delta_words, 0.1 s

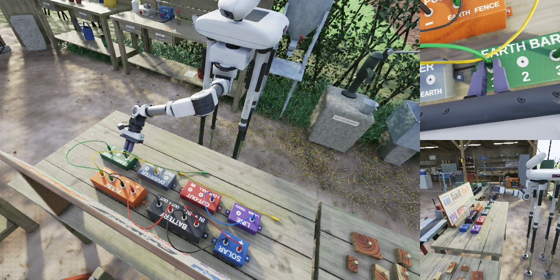R -359 780 644, -28 74 -61, -91 1 42, 12. Base. Camera 854, 7 71 71, 100 -9 0

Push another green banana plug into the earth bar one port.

R down 4 tipaway 0 close 12 B500500500
